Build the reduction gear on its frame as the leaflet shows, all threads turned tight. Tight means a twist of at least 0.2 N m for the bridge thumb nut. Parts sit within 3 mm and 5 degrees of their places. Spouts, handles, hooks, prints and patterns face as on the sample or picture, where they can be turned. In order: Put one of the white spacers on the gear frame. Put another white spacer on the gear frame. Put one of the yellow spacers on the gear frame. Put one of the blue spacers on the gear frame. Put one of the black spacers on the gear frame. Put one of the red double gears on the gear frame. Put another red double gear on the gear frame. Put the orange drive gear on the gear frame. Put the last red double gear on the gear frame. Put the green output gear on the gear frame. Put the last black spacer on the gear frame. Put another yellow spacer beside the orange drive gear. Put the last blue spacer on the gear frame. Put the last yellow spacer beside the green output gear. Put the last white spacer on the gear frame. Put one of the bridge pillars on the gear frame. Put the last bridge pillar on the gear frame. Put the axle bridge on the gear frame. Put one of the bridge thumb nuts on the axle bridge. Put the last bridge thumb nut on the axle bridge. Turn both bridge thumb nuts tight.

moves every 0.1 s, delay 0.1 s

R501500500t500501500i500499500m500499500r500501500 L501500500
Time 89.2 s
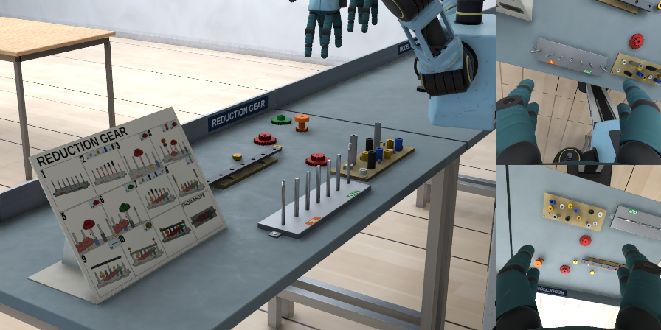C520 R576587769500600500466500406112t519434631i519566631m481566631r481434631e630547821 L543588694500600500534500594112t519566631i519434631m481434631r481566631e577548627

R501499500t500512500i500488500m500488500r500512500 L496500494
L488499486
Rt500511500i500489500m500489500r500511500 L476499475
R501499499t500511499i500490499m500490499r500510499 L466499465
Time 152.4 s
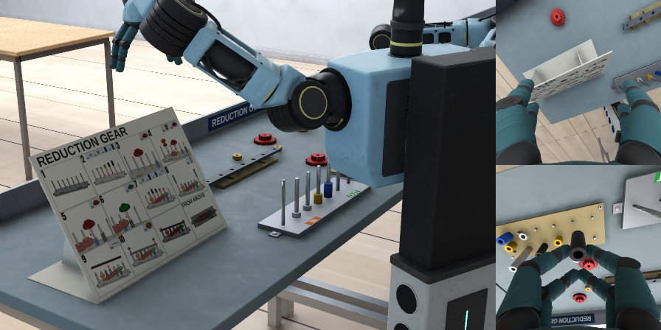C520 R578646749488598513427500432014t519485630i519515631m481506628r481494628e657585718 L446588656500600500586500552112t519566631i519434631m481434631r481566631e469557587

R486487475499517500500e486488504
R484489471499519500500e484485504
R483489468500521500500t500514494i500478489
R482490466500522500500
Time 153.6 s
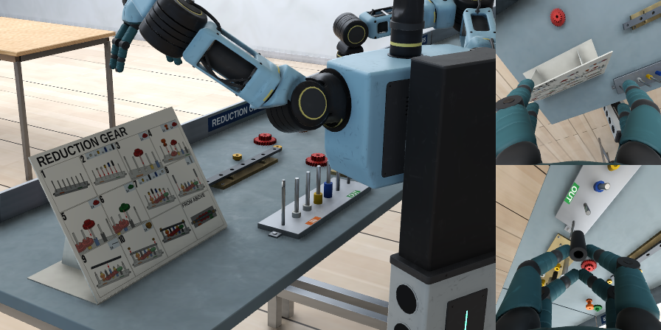C520 R559635717501598518400500501014t519485630i519515631m481506628r481495627e634571722 L446588656500600500586500552112t519566631i519434631m481434631r481566631e469557587

R495519486499513501500
R498520492499512501500
R500519496500511500500t500509497i500484493m500494497r500505497
R502513498500507500500t500505498i500490496m500500499r500499500
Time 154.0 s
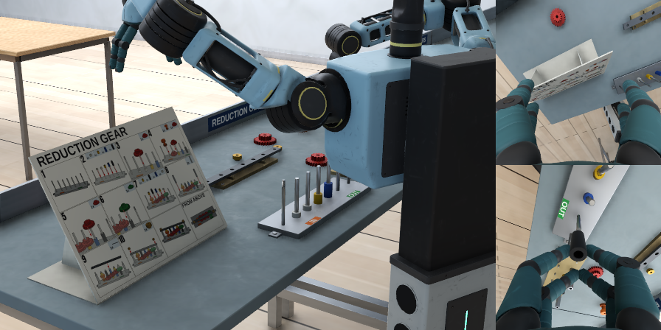C520 R557641711503598517402500518014t519485630i519515631m481506628r481495627e627571722 L446588656500600500586500552112t519566631i519434631m481434631r481566631e469557587

hold
Rt500506498i500489496m500499500r500501500
hold
hold
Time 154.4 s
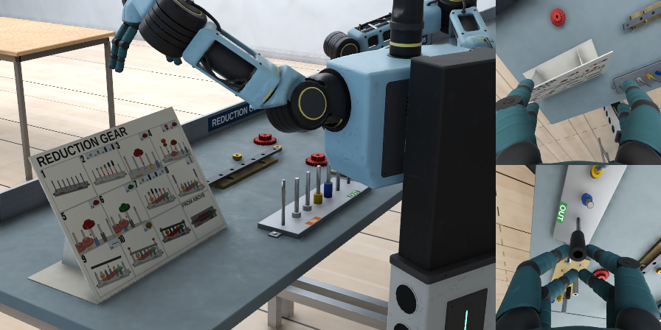C520 R557645711504598517403500525015t519484631i519515631m481507628r481493628e626572723 L446588656500600500586500552112t519566631i519434631m481434631r481566631e469557587

R500501501500500501500
R500504502500500502500
R501507501
R502510500
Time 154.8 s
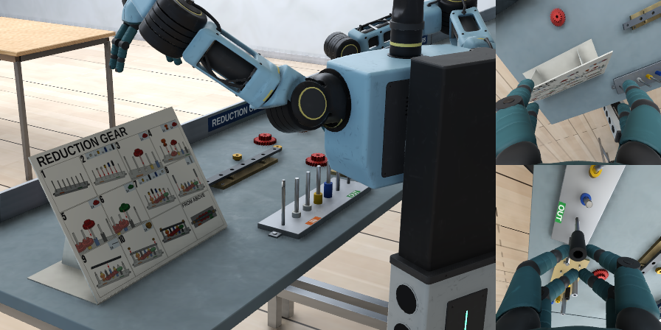C520 R557646711503599517403499524015t519484631i519515631m481507628r481493628e626573723 L446588656500600500586500552112t519566631i519434631m481434631r481566631e469557587

R501516500
R501523500
R501531499e492511504
R501538499e490513504
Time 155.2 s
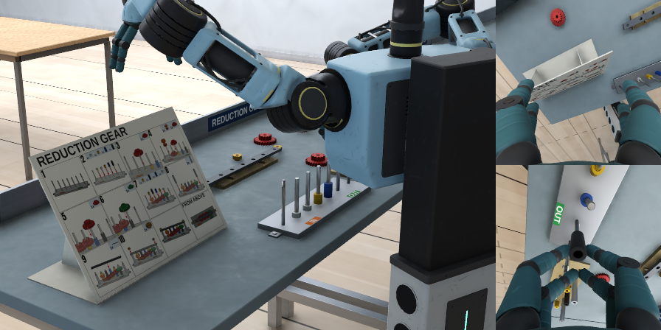C520 R557652711503599517403499524015t519484631i519515631m481507628r481493628e626575724 L446588656500600500586500552112t519566631i519434631m481434631r481566631e469557587

R501541500t500507498i500488495m500497499r500503499
R501540499t500509497i500486494m500495498r500505498
R501531499t500511497i500484493m500493497r500507497
R501522499t500512496i500482492m500491496r500509496
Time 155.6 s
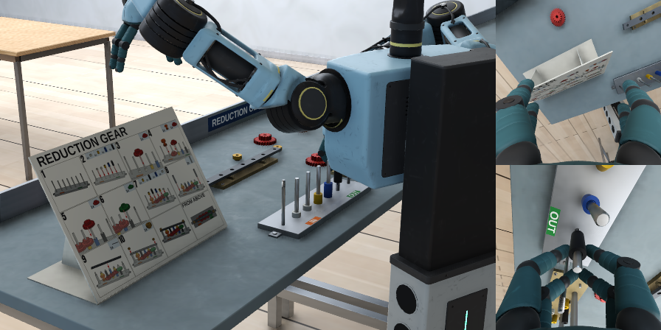C520 R557666711503599517403499524015t519484631i519515631m481507628r481494628e622580725 L446588656500600500586500552112t519566631i519434631m481434631r481566631e469557587

R501511499t500514495i500480491m500490495r500510495
R501504499t500509497i500486495m500496498r500504498
Rt500506498i500490496m500500499r500500499
hold
hold
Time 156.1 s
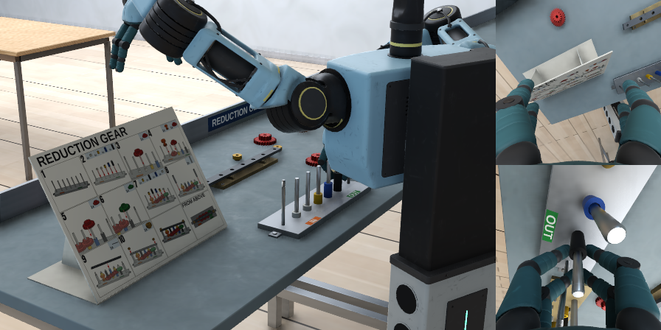C520 R557671711503599517403498524015t519484631i519515631m481507628r481493628e620583726 L446588656500600500586500552112t519566631i519434631m481434631r481566631e469557587

Rt500505499i500492497m500499500r500501500 L500499501502500502500
Rt500502499i500497499 L499499504505500503500
R501499500t500499500i500501500m500501500r500499500 L497499507508500505500
Rt500497500i500503500m500503500r500497500 L495498509511500506500
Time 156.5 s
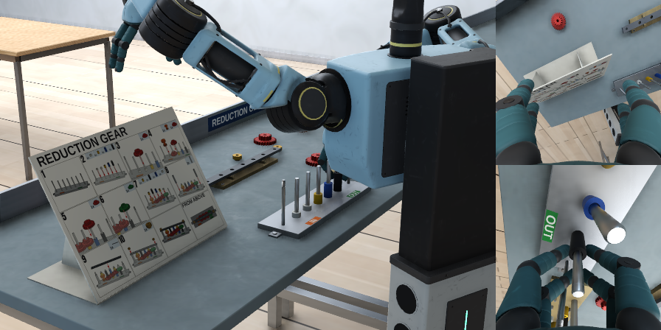C520 R557671711503599517403498524016t519483631i519516631m481508628r481493628e620583726 L446588657498600503586500552112t519566631i519434631m481434631r481566631e469557586

Rt500495500i500505500m500505500r500495500 L494497511513500508500
R501497499t500493500i500507500m500511502r500489502 L493496512515500509500
R501488499t500497500i500505500m500511502r500489502 L494496513515500509500
R501477499m500509502r500490502 L494495513515500509500
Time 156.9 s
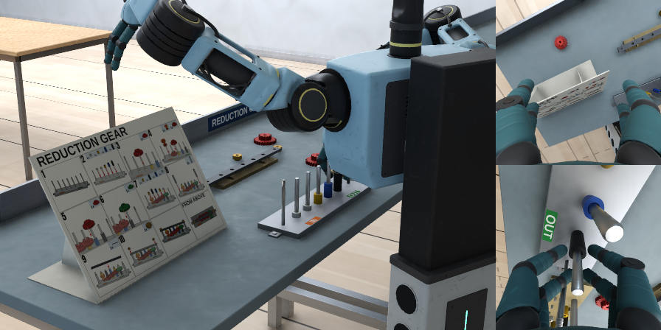C520 R557670711503599517403498524028t519477631i519521631m481514629r481486629e621583726 L443587662489598519586500552112t519566631i519434631m481434631r481566631e468559583

R501462500e509481496 L494494512514500508500
R501451500m500503501r500496501e511477494 L495494511513500508500
R501449500m500502501e512478494 L496495508511500507500
R501455501499500500500e510483494 L498495506509500505500
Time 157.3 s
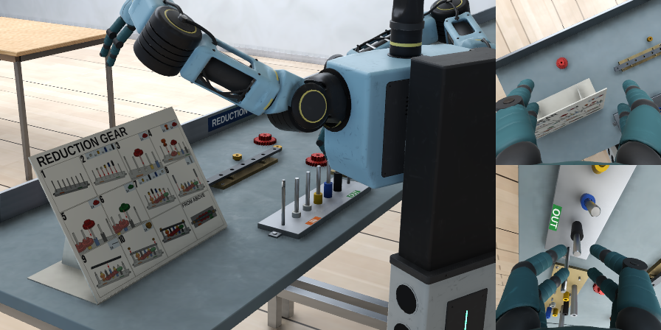C520 R557656711502599517403498524029t519477631i519523631m481521631r481479630e624578725 L440585667479591535586500552112t519566631i519434631m481434631r481566631e467563578

R500464507 L499496504505500503500
R499472515498500500500m500501500
R498480525498500500500
R497487533497500500500
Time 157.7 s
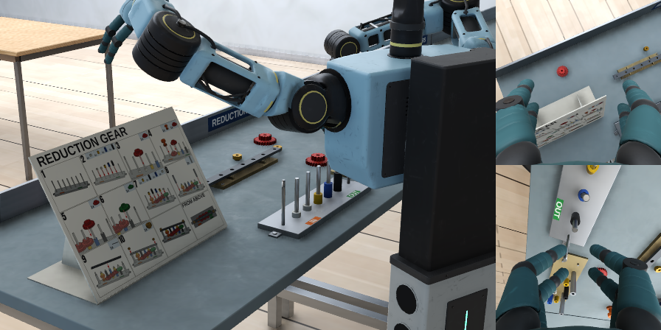C520 R556644714502599515403498524029t519477631i519523631m481522631r481478631e628573723 L439584668476588540586500552112t519566631i519434631m481434631r481566631e467565577

R496493540497500500500
R494497545
R493499552498500501500e494507503
R493500557497500501500e490507503
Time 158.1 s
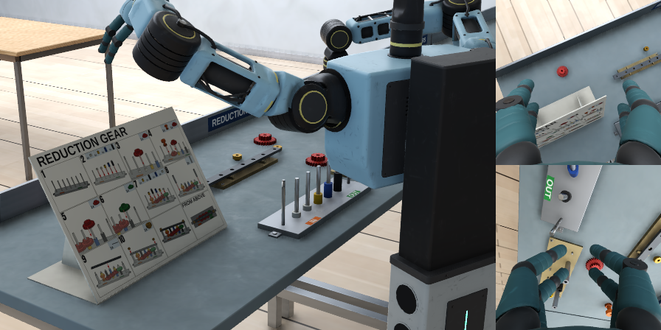C520 R554641729502599511403499524029t519477631i519523631m481523631r481478631e629575724 L439584668476588540586500552112t519566631i519434631m481434631r481566631e467565577

R493501558497500501500e486508503
R494502556498500501500
R495503548498500501500
R496504540
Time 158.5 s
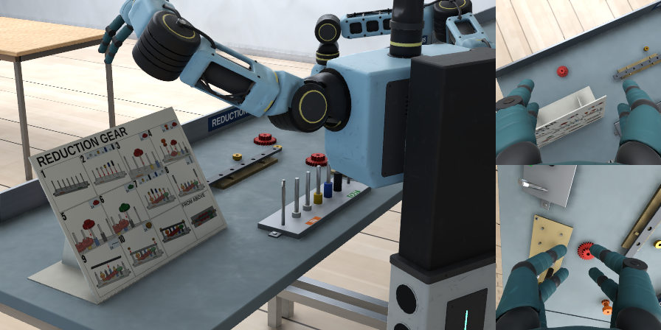C520 R551642749501600506403500524029t519477631i519523631m481523631r481478631e625578725 L439584668476588540586500552112t519566631i519434631m481434631r481566631e467565577

R496511534499500501500
R496518531499501501500
R497525526
R498530520499500500500
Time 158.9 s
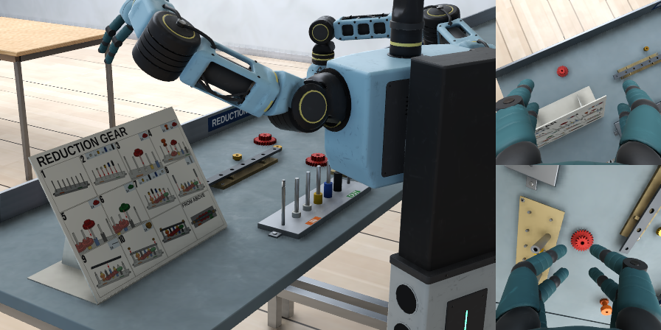C520 R549646762501600503403500525029t519477631i519523631m481523631r481478631e618582725 L439584668476588540586500552112t519566631i519434631m481434631r481566631e467565577

R499539514499500500500e484519500
R499545510498500501500
R500543506498500501500
R501535503
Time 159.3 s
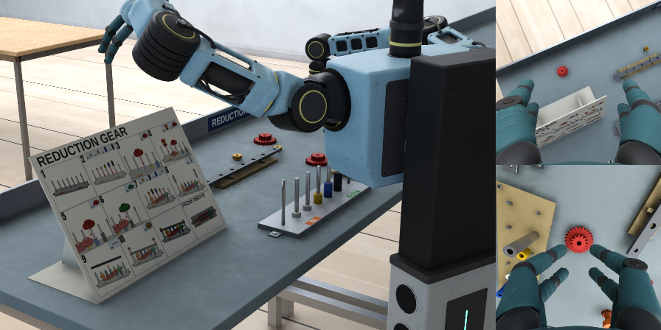C520 R548660767501600501403500525029t519477631i519523631m481523631r481478631e612589726 L439584668476588540586500552112t519566631i519434631m481434631r481566631e467565577

R501522501
hold
hold
hold
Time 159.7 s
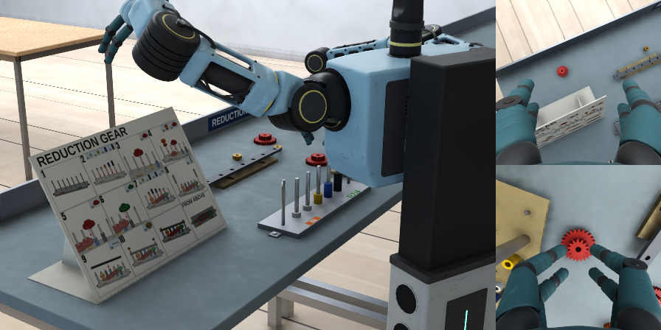C520 R548667768500600500403500525029t519477631i519523631m481523631r481478631e610595726 L439584668476588540586500552112t519566631i519434631m481434631r481566631e467565577

R501508499t500497500i500502500m500502500r500497500
R501516499500500501500
R502523499t500498500m500502500
R502522499
R501519499
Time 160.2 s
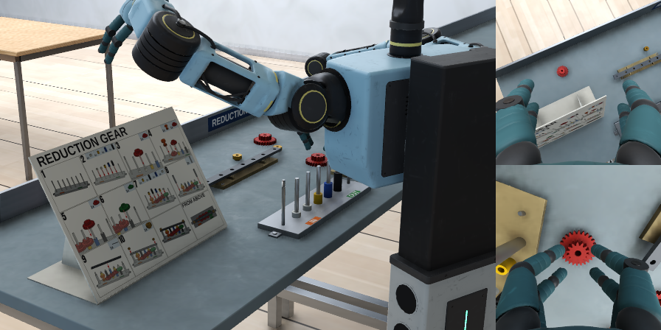C520 R548672768500600500403500525033t519475631i519524631m481524631r481475631e610597726 L439584668476588540586500552112t519566631i519434631m481434631r481566631e467565577

R501514499
R501509499
hold
hold
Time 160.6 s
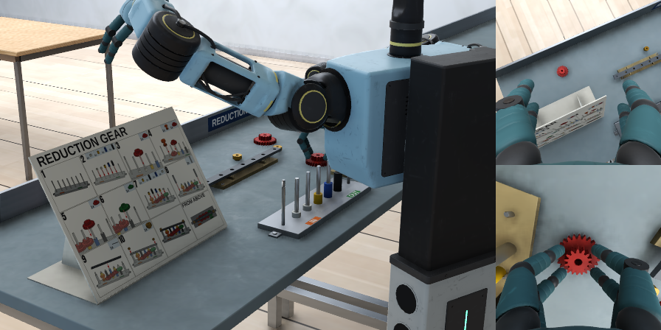C520 R548678768500600500403500525034t519475631i519525631m481525631r481475631e609600725 L439584668476588540586500552112t519566631i519434631m481434631r481566631e467565577

hold
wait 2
R502500499t500512500i500488500m500488500r500511500
R502501499
Rt500508500i500489500m500489500r500511500
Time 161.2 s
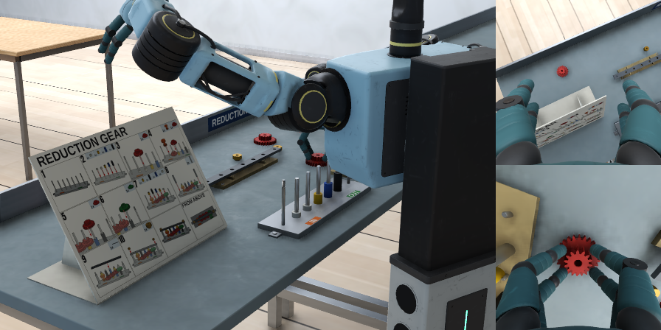C520 R548678768499600500403500525023t519480632i519520631m481520631r481479631e609601725 L439584668476588540586500552112t519566631i519434631m481434631r481566631e467565577

Rt500502499i500498499m500498499r500501499
Rt500506497i500491496m500490496r500509496
Rt500512495i500482492m500482492r500518493
Rt500515493i500477489m500477489r500523490
Ri500479490r500520491
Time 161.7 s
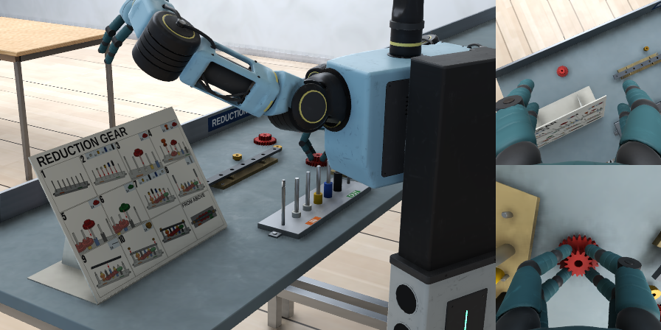C520 R548679768500600500403500525014t519485631i519515631m481515631r481484630e609601725 L439584668476588540586500552112t519566631i519434631m481434631r481566631e467565577

Rm500481491r500518492
R501497499t499513495
R501488498
R501477496e503486502
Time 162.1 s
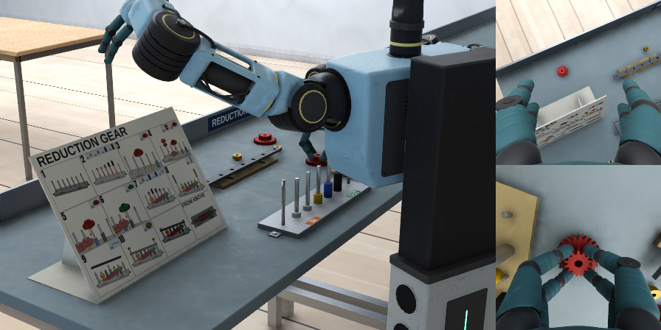C520 R548679768500600500403500525012t519486630i519514630m481514630r481486630e609601725 L439584668476588540586500552112t519566631i519434631m481434631r481566631e467565577

R500470489e507480502
R499470480
R497473468
R495475459
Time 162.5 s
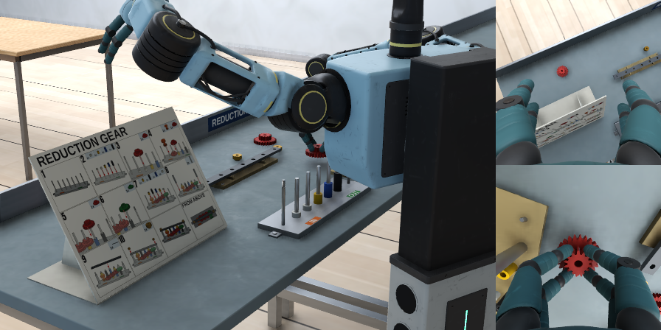C520 R548670764499600500403499525012t519486630i519514630m481514630r481486630e612595726 L439584668476588540586500552112t519566631i519434631m481434631r481566631e467565577

R494476450
R493477444
R492477440e505481498
R492477439e501481497
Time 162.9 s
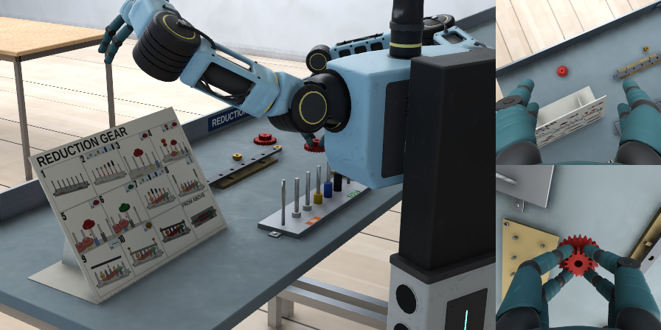C520 R546661748499600501403499525012t519486630i519514630m481514630r481486630e618588726 L439584668476588540586500552112t519566631i519434631m481434631r481566631e467565577

R492477438e497481496
R493477438
R493477438
R492477439
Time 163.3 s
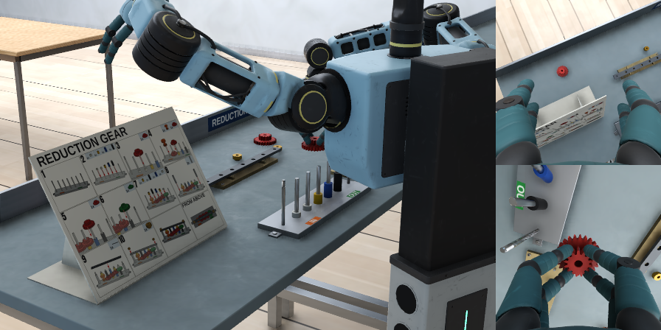C520 R542653727499600501403499525012t519486630i519514630m481514630r481486630e618581725 L439584668476588540586500552112t519566631i519434631m481434631r481566631e467565577

R492477439
R492477438e480483491
R492478438e477482489
R492478439499499500500e475483488
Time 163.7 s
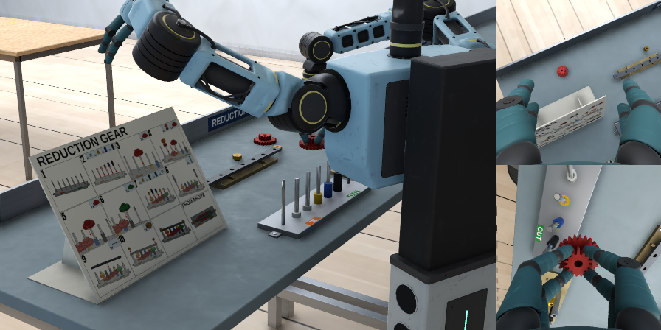C520 R539645705499600501403499525012t519486630i519514630m481514630r481486630e613575723 L439584668476588540586500552112t519566631i519434631m481434631r481566631e467565577

R492483441e473486487
R493491445
R495504456
R497516468
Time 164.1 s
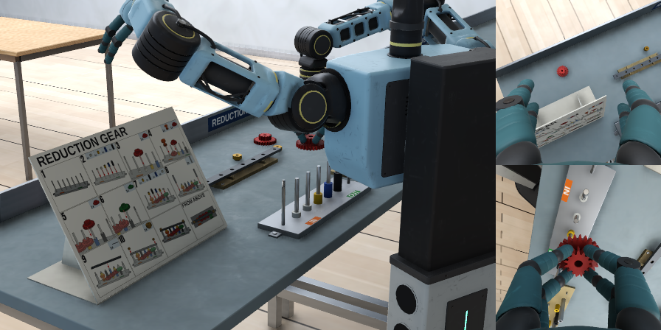C520 R536639684500600501403499524012t519486630i519514630m481514630r481486630e604569718 L439584668476588540586500552112t519566631i519434631m481434631r481566631e467565577

R499525481
R500528489
R501520495
L502499499
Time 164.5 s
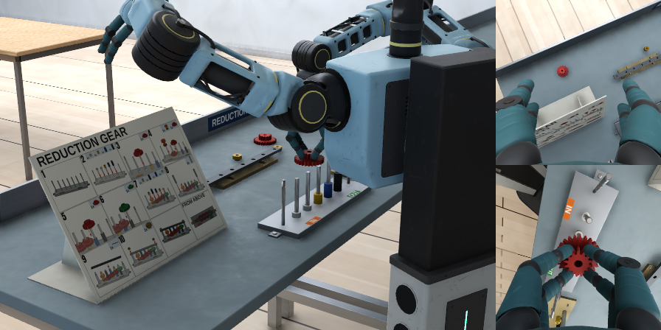C520 R535647676500600500403500524012t519486630i519514630m481514630r481486630e597572716 L439584668476588540586500552112t519566631i519434631m481434631r481566631e467565577

hold
hold
hold
R500502500
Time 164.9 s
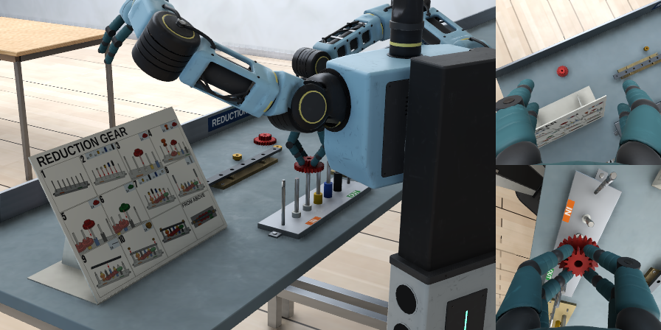C520 R535649675499600500403500524012t519486630i519514630m481514630r481486630e597573716 L439584668476588540586500552112t519566631i519434631m481434631r481566631e467565577

R500505501501500501500
R500508501
R501510500
R501513500
